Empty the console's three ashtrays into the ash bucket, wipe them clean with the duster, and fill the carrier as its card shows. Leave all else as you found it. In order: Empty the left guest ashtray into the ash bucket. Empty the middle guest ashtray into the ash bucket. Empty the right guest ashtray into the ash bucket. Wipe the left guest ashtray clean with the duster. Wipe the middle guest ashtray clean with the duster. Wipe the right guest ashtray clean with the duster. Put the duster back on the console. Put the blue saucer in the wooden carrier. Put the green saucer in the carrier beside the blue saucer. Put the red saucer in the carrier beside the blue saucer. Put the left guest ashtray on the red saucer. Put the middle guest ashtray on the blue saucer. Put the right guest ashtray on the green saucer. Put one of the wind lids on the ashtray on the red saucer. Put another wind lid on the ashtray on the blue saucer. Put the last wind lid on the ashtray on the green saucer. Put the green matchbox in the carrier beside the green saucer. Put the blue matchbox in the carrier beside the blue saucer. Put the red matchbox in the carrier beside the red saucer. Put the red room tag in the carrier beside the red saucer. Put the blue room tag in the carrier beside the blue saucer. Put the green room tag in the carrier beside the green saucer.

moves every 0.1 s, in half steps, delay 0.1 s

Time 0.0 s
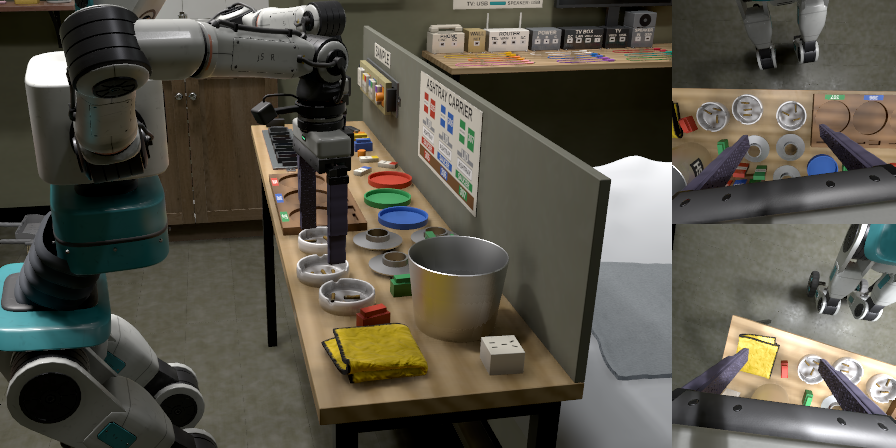C522 R495617510500600500468500595128e438540463 L496614596500600500468500595128e451559656

hold
R500494500 L500494500
R500482500e500482500 L500482500e500482500
R500466500e500464500 L500466500e500464500
R500454500e500456500 L500454500e500456500
R500450500e499456501 L500448500e499454499
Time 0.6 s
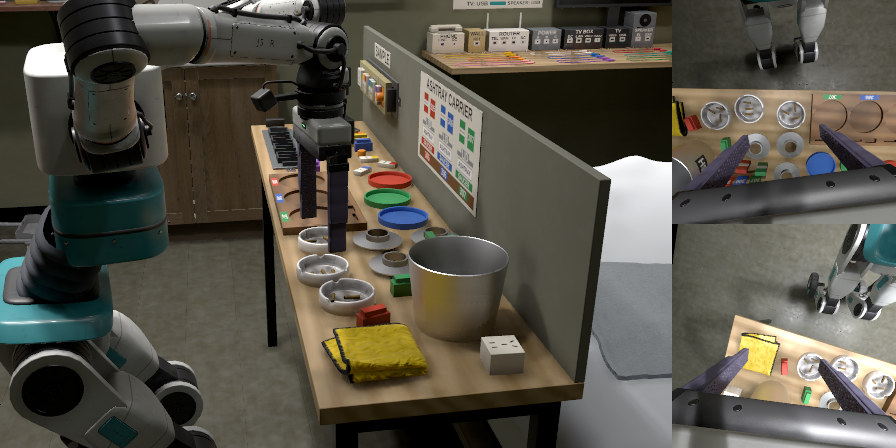C522 R496612510500600500468500595128e438536463 L496609596500600500468500595128e451555655

R500454500e499458501 L500454500e499456499
R500460500e500460500 L500462500e500462500
R500470500e501462499 L500470500e501466501
R500484500e503474497 L500484500e503476503
hold
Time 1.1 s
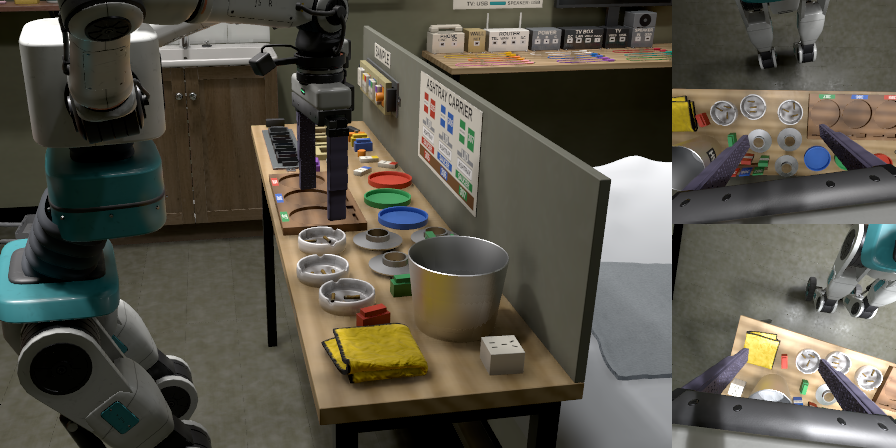C522 R496601510500600500468500595128e438524463 L496597596500600500468500595128e451543655

hold
hold
hold
L500498500
B497500493
B491500478
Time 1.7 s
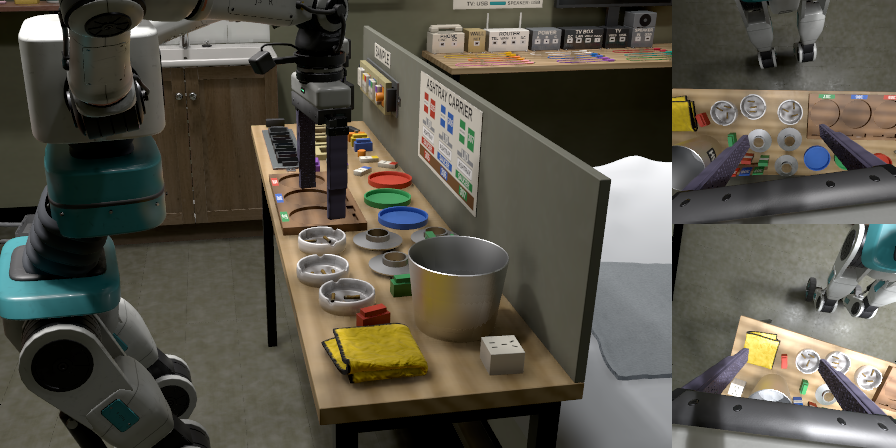C522 R495601510500600500468500595128e438523463 L496598596500600500468500595128e451542656

B485501461
R496498496 L496498496 B479501448
B476501442
L499498499 B477501443
B481501451
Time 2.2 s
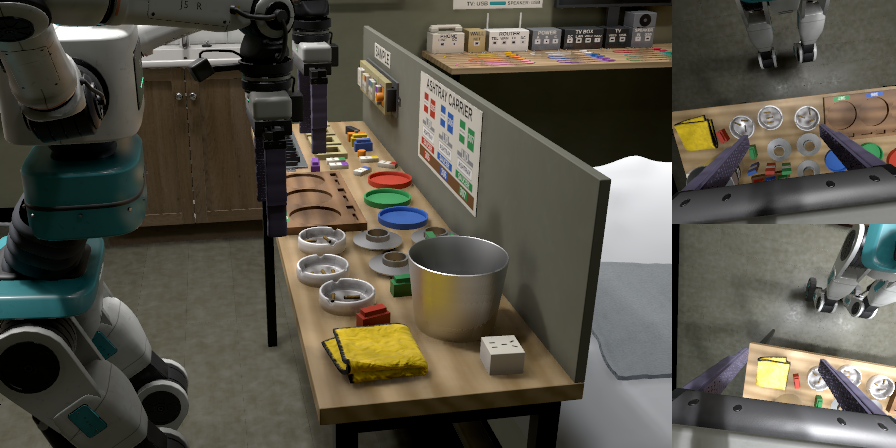C522 R475600492500600500483500599128e411523454 L489598577500600500483500599128e454542643

B486501465
B494500484
R503500503 L503502503
hold
hold
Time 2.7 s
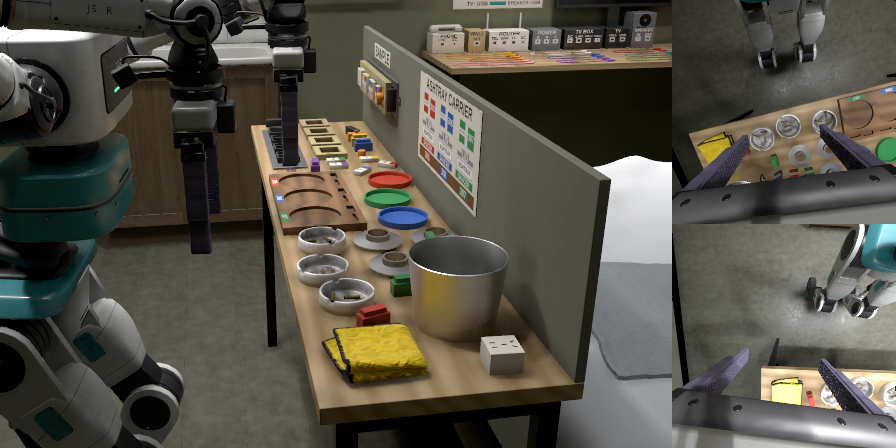C522 R459600482500600500494500600128e391523451 L482597564500600500494500600128e455542633

hold
hold
hold
hold
R501500499
R509504495502504496500
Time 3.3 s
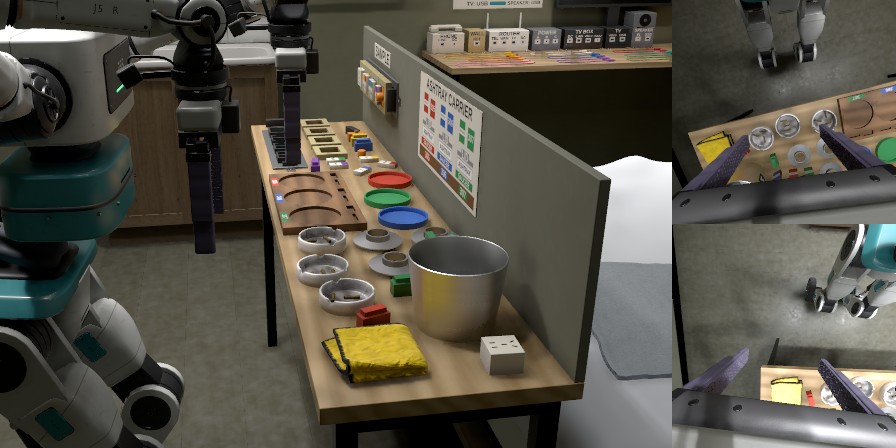C522 R460600482500600500494500600128e392523451 L483598564500600500494500600128e455542633

R518508490505508490500
R528512486507512483500e483534478
R538514485510516478500e480546472
R549518485513520475500e479554471
R557520489516520472500e483564469
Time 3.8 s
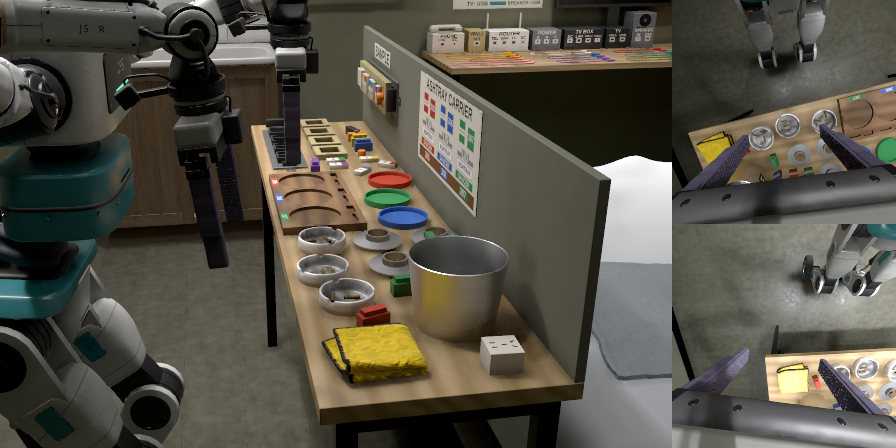C522 R467603479514599506504493600128e389530447 L482598564500600500494500600128e455542633

R567522499517520468500e489574470
R574520511519518467500e499580472
R581516527521514467500e511582476
R586510541523510469500e525578483
R588500558523506469500e535576488
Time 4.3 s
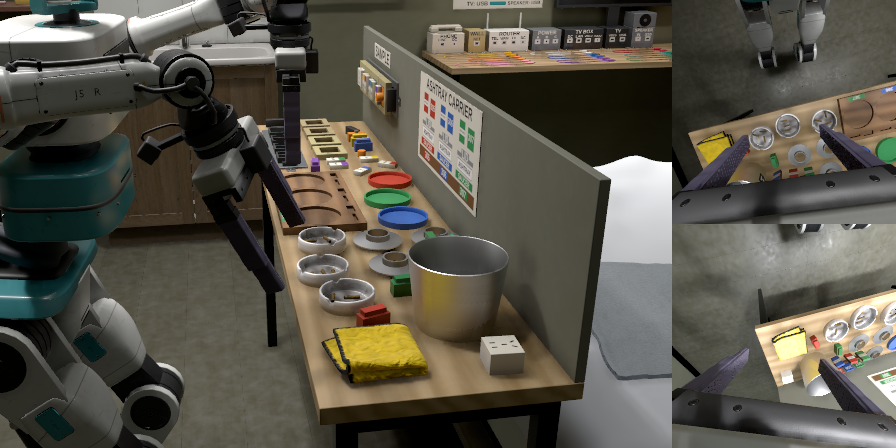C522 R487609482544588520515471595128e388551439 L482598564500600500494500600128e455542633

R584490572521502467500e541566492
R576482585520498468500
R566474591518494473500
R556470589515492475500e551534508 Le500502500
R545466583514490477500e543518509
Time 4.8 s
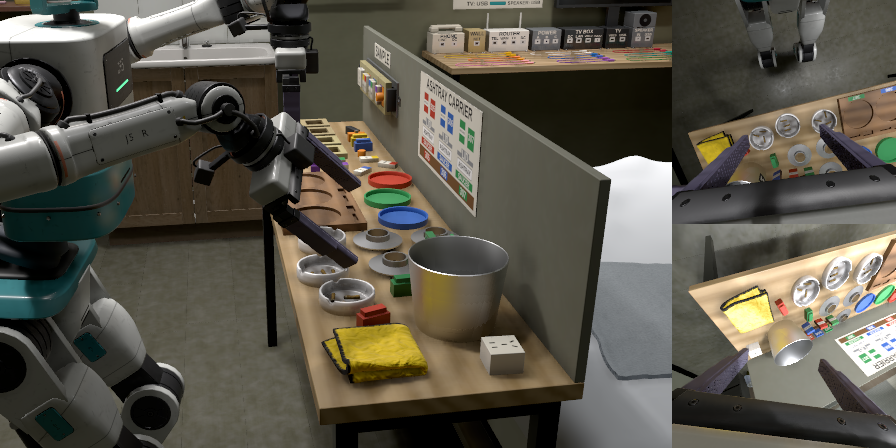C522 R508605504565567536504450587128e401569438 L483598565500600500494500600128e455542633

R536464578512490478500e542512511
R522476561509492486500e532510509
R512482537505494490500e518508505
R505490517e507504502
R500498506e504498502
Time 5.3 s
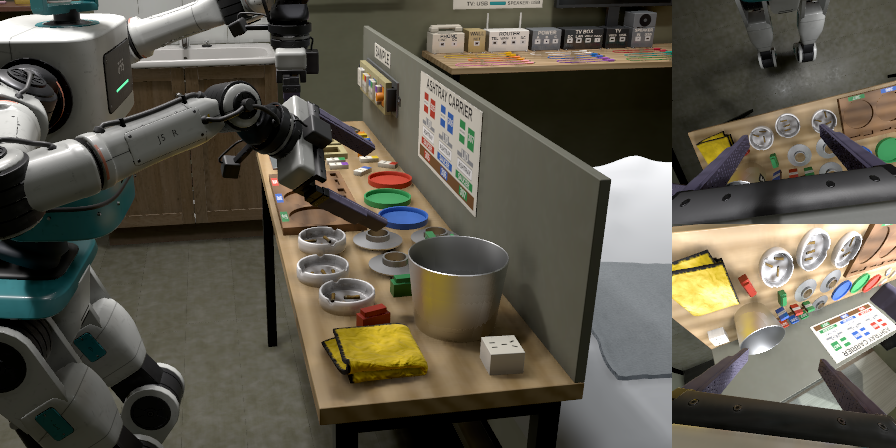C522 R515598520571554546490444582128e411573441 L483598564500600500494500600128e455542633

hold
R500500500
hold
R500502503500500500482 L498500504
R496506514500496497500 L498504515
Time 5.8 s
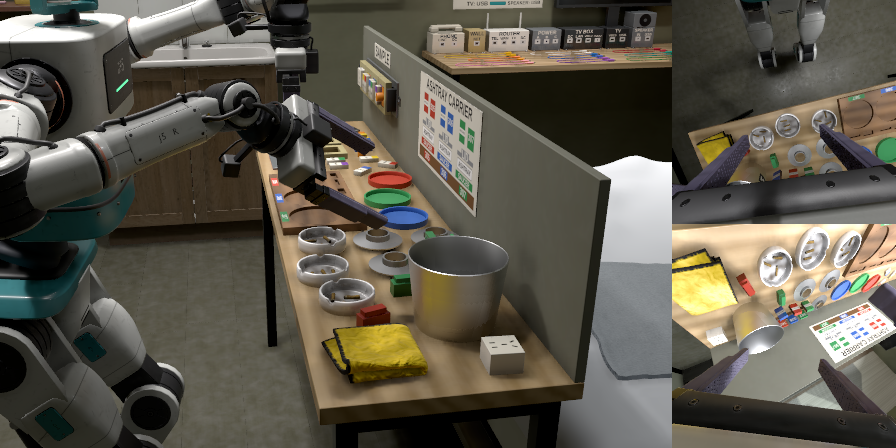C522 R515598520571554545490444582128e412573441 L482598565500600500494500600128e455542633

R493514531497492494500 L493510534
R489524553493486490500 L486518559
R483534574491480484500 L483522580
R480540588490476482500 L481526595
R478542595488474481500 L478528601
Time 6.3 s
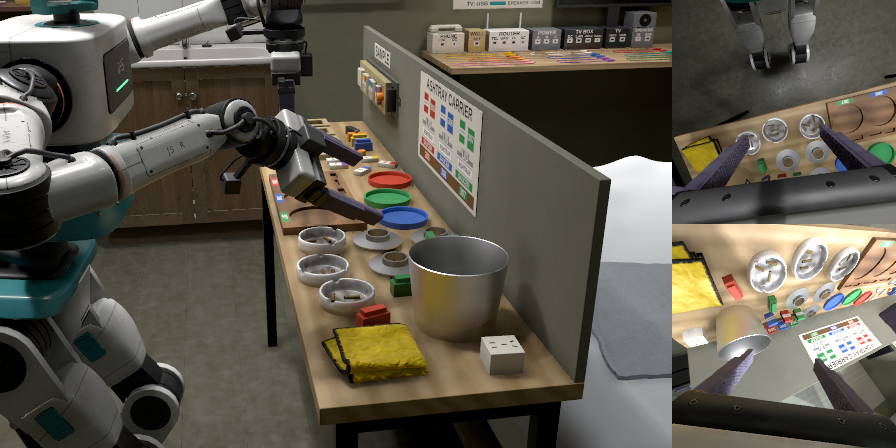C522 R512604534569550552474450583110e415576442 L479602579501600500494500600128e455544647

R475544598488474481500 L478530601
R475544598488472481500 L479528599e464516594
R477546597488472481500 L478528601e457516590
R477544597488474478500 L478528601e452520587
R477544597488474478500 L478528601
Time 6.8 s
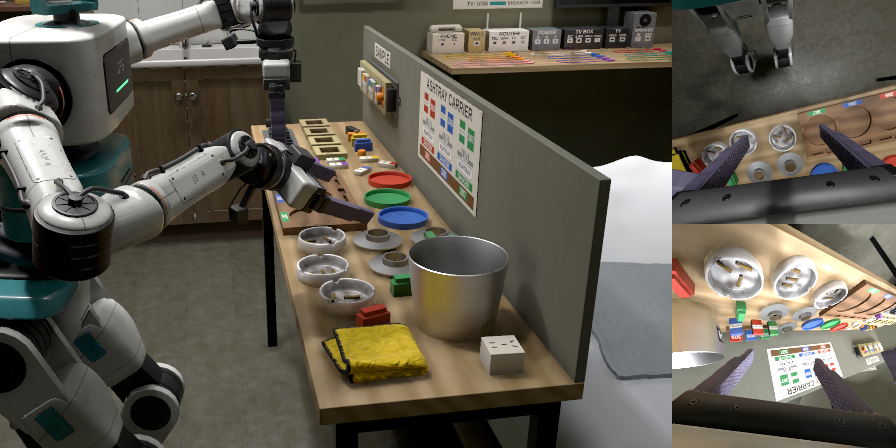C522 R506616561563544564445468577110e427589450 L473610608501600499494501600128e446550675

R477546597488472481500e541542549 L478528601
R474546596488472481500e541536552 L478528601
R474544596488474481500 L479528599
R475546595488474481500 L479528599
R477548591490476482500 L480532597
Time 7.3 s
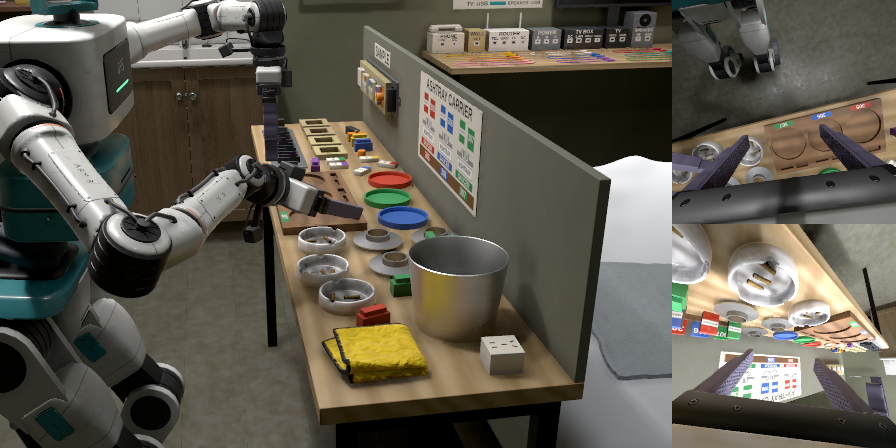C522 R499629588553541574422488562110e438601465 L467618635500600499494501600128e428557696

R481550577492480485500 L482538584
R484550554495486491500 L487540563
R490540531 L492536536
R496526514499498499500 L496526517
hold
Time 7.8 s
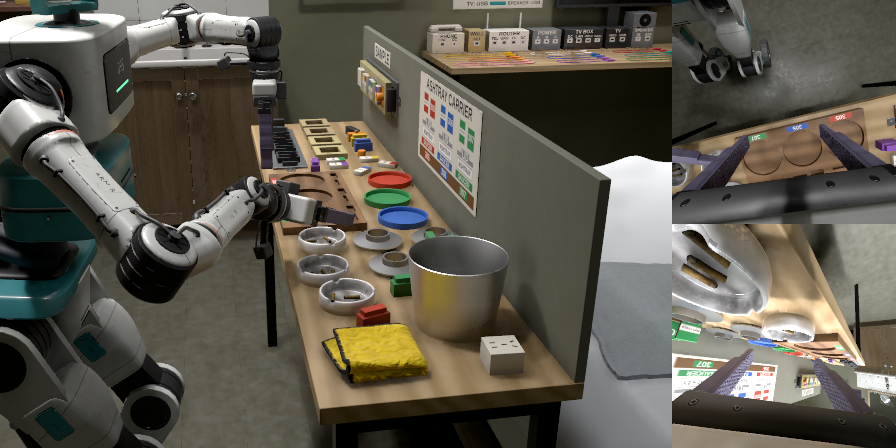C522 R495641604547540579414500551110e442610478 L463628653500600500494500600128e411564707

R500504500 L500502500
hold
hold
hold
R497510497
R496524493
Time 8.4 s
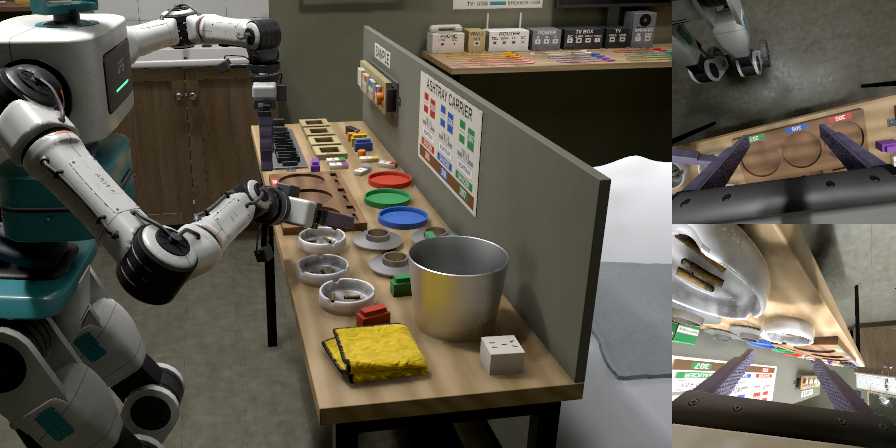C522 R495642604547540579414500551110e442611479 L463628653500600500494500600128e411564707

R497536494
R499542499
R500540500
R500530500
R500516500
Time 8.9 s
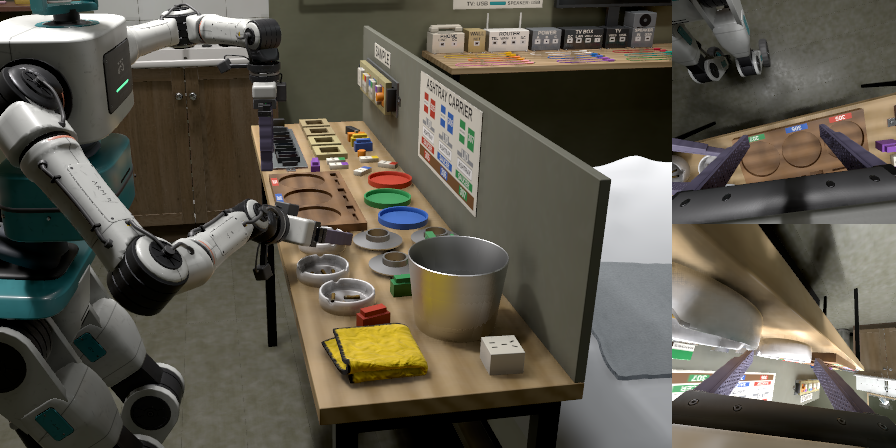C522 R494652603546540579414500551110e439615479 L463628653500600500494500600128e411564707

hold
hold
R500498500499500501460
R500500500499500501460
R500500500500500500460
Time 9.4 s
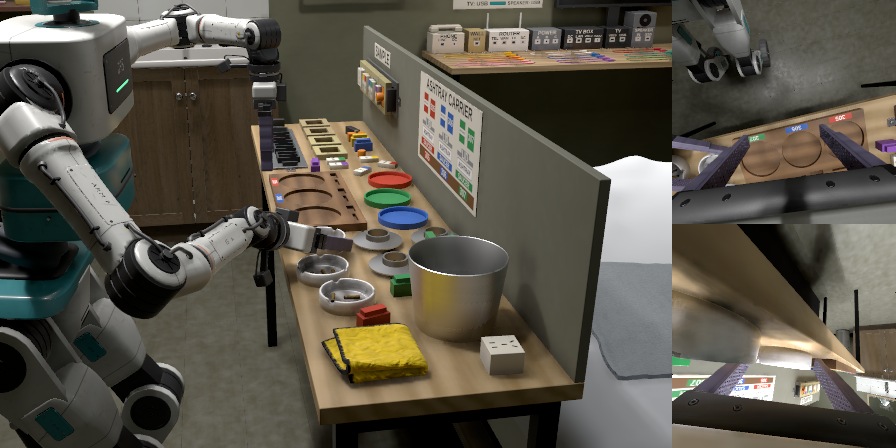C522 R494654603546541579414500551110e438616480 L463628653500600500494500600128e411564707

R500500500500500500460
R500500500500500500490
R500500500500500500490
R500500500500500500490
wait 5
R500486500
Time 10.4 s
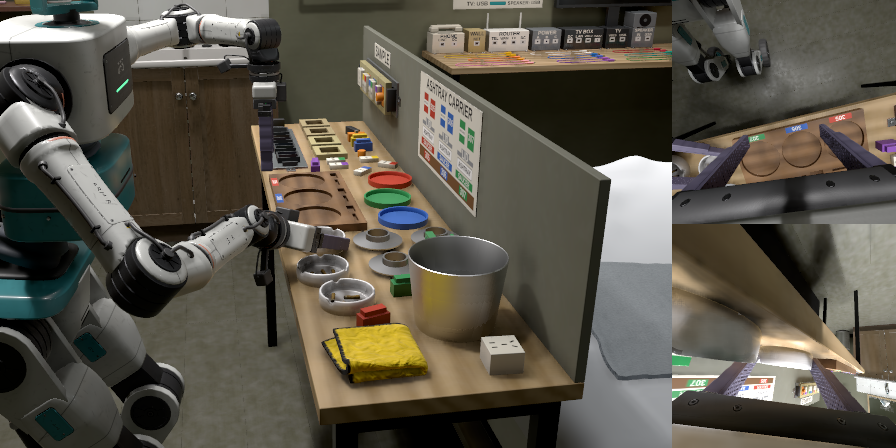C522 R494654603546541579414500551096e438616480 L463628653500600500494500600128e411564707

R502470496
R514450482497502494500e515468481
R526438463495502488500
R541442441491502481500
R555452423489502475500
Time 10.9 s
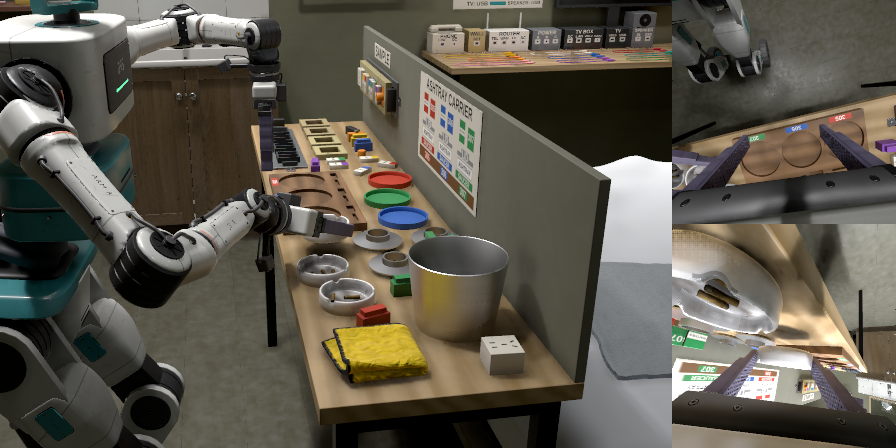C522 R497644599549541577415505552096e441610476 L463628653500600500494500600128e411564707

R562456417487504474500
R561456415486504472500
R561456415486504472500
R562458414486504472500
R562458414486506472500
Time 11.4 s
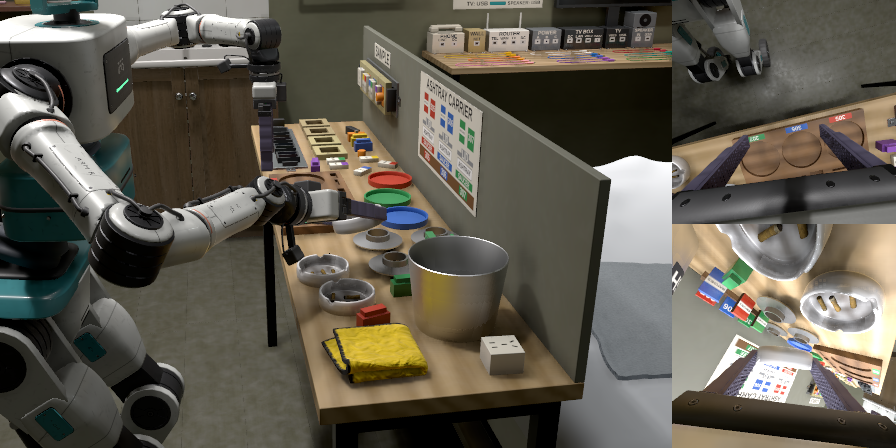C522 R513631576561537570421532552096e439596462 L463628653500600500494500600128e411564707

R561458415486506472500
R561456415486504472500
R561456415486504472500
R559456417486506472500
R559456417486506472500
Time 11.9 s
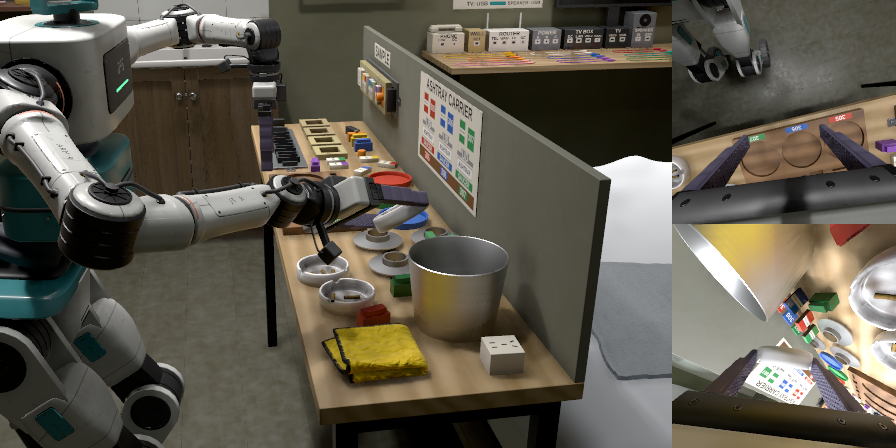C522 R530620553572528563435558548096e433587454 L463628653500600500494500600128e411564707

R561456415486504472500
R559456417486504472500
R554468422489506475500
R544484433491504481500
R531502456495502488500
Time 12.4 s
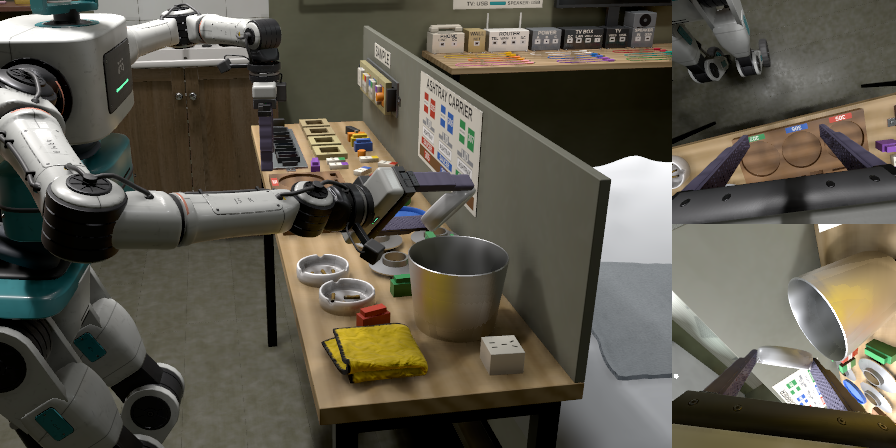C522 R546609530580517557454578542096e430584451 L463628653500600500494500600128e411564707

R515516481493502493500
R506514495477498483500
R501504499455492468500
R500498500436488456500
R499498501423488448500
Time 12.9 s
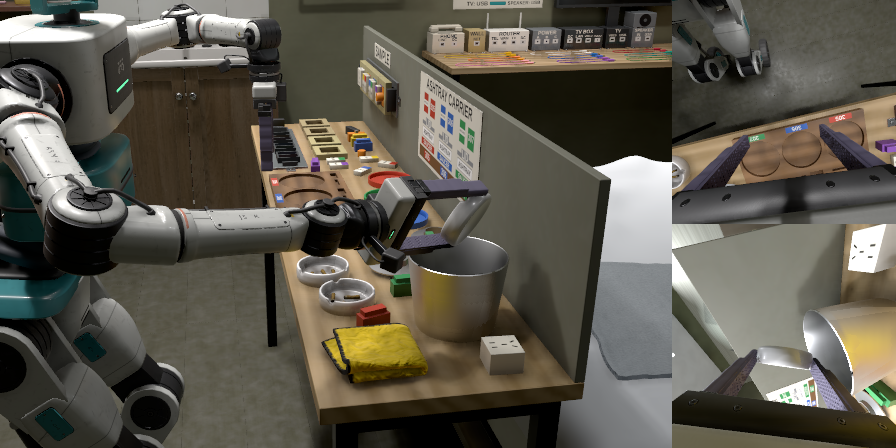C522 R551611524582514556469592523096e430588452 L463628653500600500494500600128e411564707

R500500500419486444500
R500500500421486445500
R500500500430488453500
R499498501444492462500
R500498500469494477500
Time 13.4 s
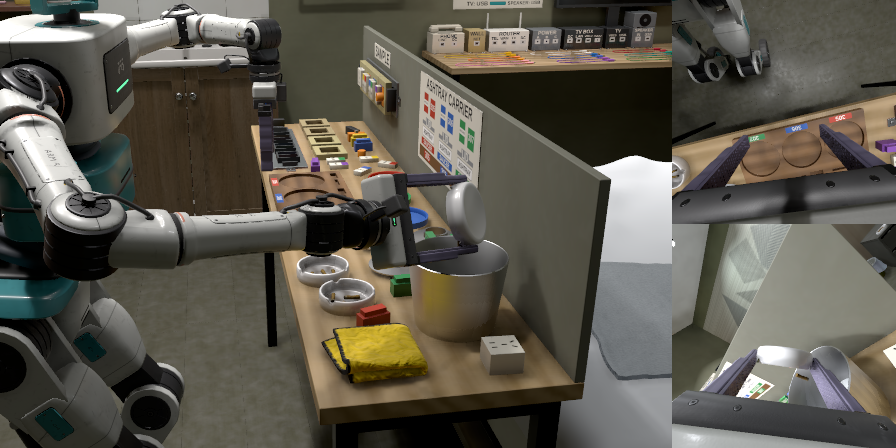C522 R551611524582514556518586452096e429590452 L463628653500600500494500600128e411564707

hold
R500500500500500500500
hold
hold
hold
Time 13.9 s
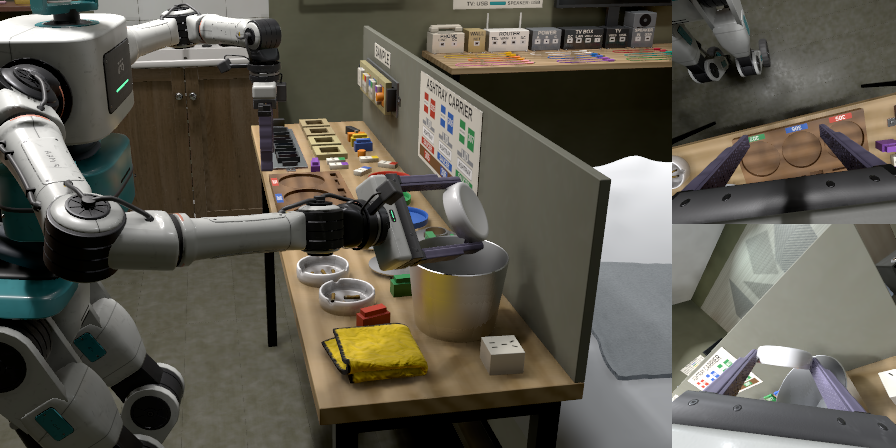C522 R551611524582514556527576441096e429590452 L463628653500600500494500600128e411564707

hold
R500498500522504515500
R500498500548508532500
R500500500567512544500
R500500500577514552500
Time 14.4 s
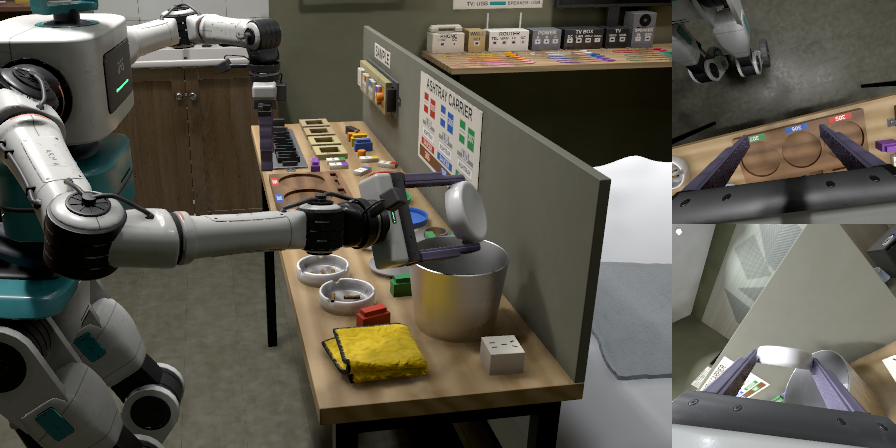C522 R551610524582514556516588455096e429590452 L463628653500600500494500600128e411564707

R499498501582514555500
R500498500581512554500
R500500500570512547500
R499498501553510538500
R496488504530504521500
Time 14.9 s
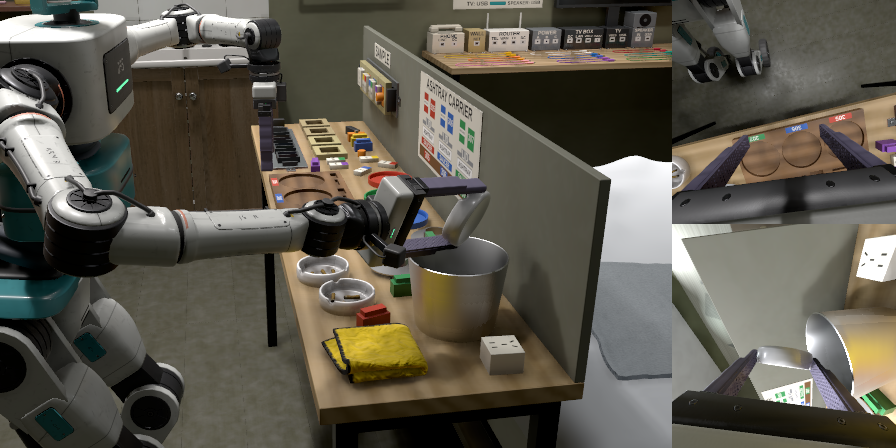C522 R551611524582514556466590527096e430588452 L463628653500600500494500600128e411564707

R491480511511500509500
R476490533505498509500
R462504556508498515500
R451524571510498520500
R445536579513496523500
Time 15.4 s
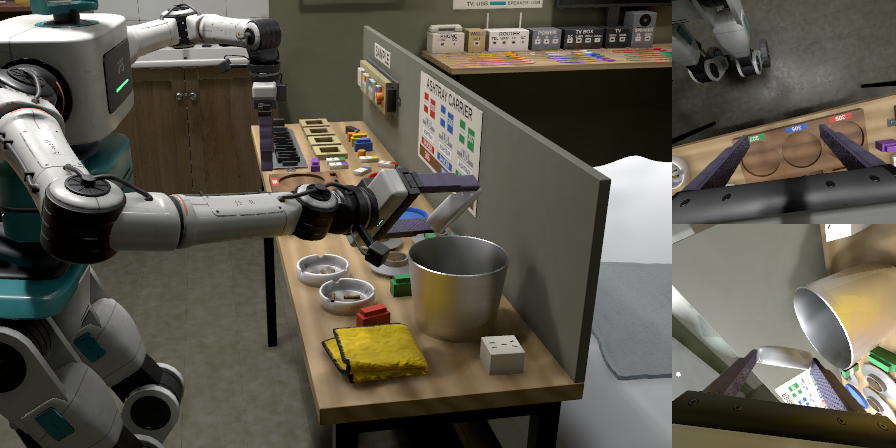C522 R546609531580518557453578542096e430584451 L463628653500600500494500600128e411564707

R442542582514494525500
R441542583514494525500
R442542582514494525500
R442542582513494526500e522514521
R442542582514496528500e524514524
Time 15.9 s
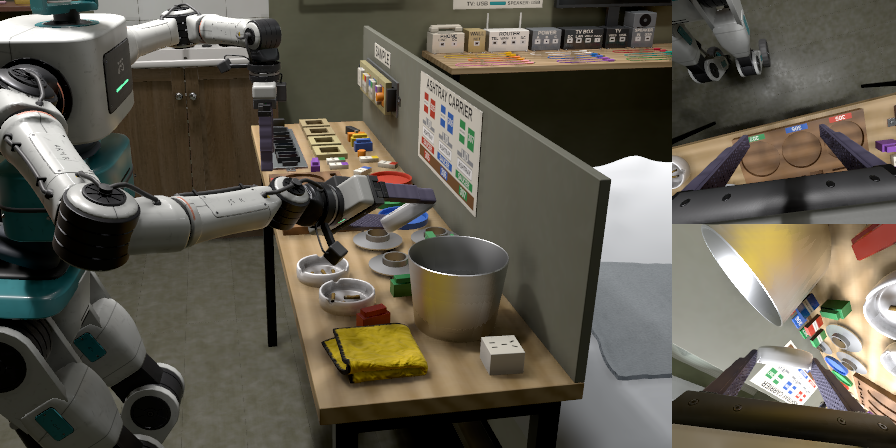C522 R530620553572528563435558549096e433588454 L463628653500600500494500600128e411564707

R441538583514496528500e521528529
R441540583513494526500e518536532
R442540582514494525500e518538535
R442540582514496525500e518538538
R439540582513496526500
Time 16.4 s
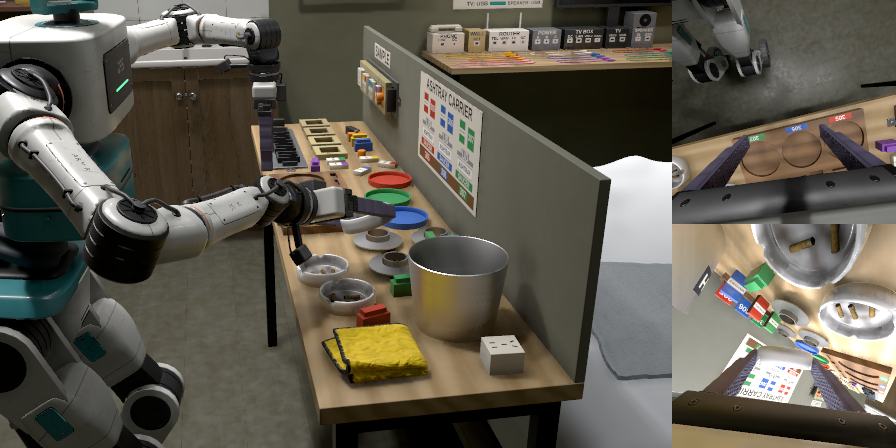C522 R514631576561536570421533552096e439596462 L463628653500600500494500600128e411564707

R439538582513496526500
R442540579514496525500
R448544574513496523500
R454546563510496520500
R473548535507498510500
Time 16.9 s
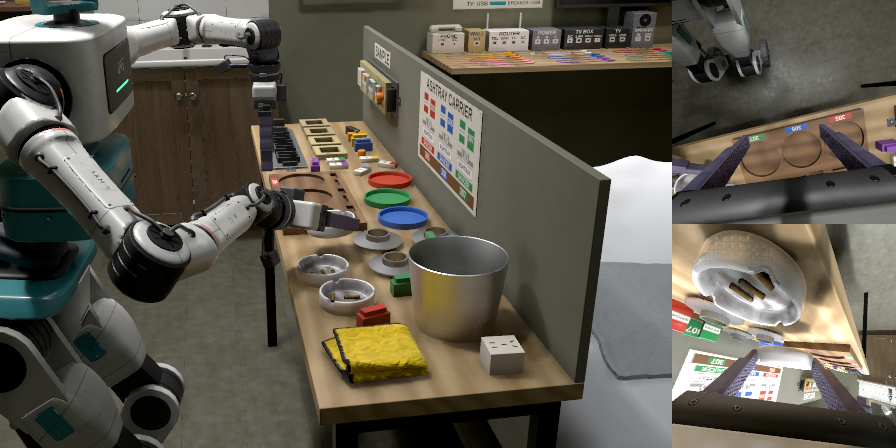C522 R498643598549540577415506552096e441609475 L463628653500600500494500600128e411564707

R491544511503500503500
R499532501
R500520500
hold
R499502499
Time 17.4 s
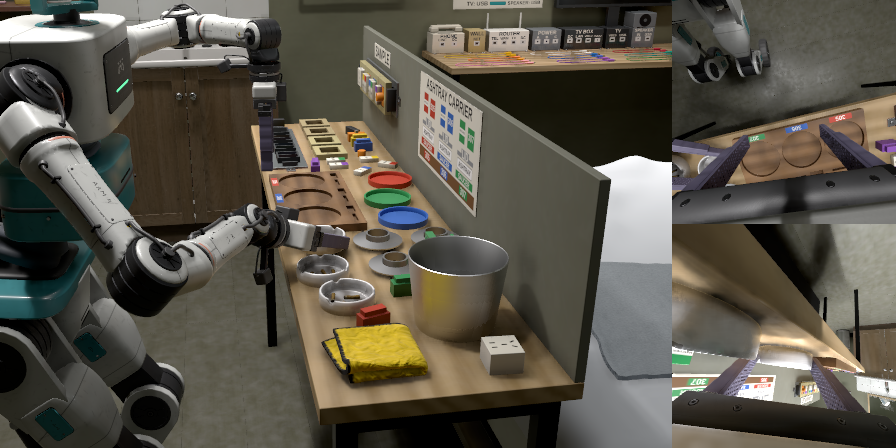C522 R494653603547541579414500551096e438616480 L463628653500600500494500600128e411564707

hold
hold
R500500500500500500514
hold
hold
hold
